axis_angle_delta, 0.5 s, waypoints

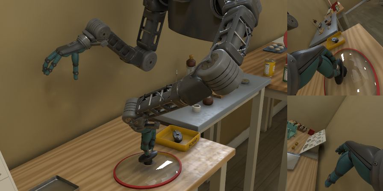R 522 -172 1144, 34 -1 -94, 94 0 34, 96, tips 15 -12 123, 21 106 124, 4 106 125, -13 107 122. L 306 96 886, 1 -1 -100, 78 62 1, 18, tips 15 -30 124, 21 -63 126, 4 -63 125, -13 -57 122. Base. Camera 995 1214 1622, -48 -80 -37, -86 52 0

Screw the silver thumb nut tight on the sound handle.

right position: 0.1 0.0 0.0; rotation: 0.49 0.87 0.09 0.4
left position: 0.1 -0.1 0.0; rotation: 0.01 0.00 -1.00 61.4; gripper: 0.4; thumb: 0.2 -1.9 -0.6; index: -0.1 1.5 -0.5; middle: 0.0 0.4 -0.1; ring: 0.0 0.0 0.0
base: 0.0 0.0 0.0
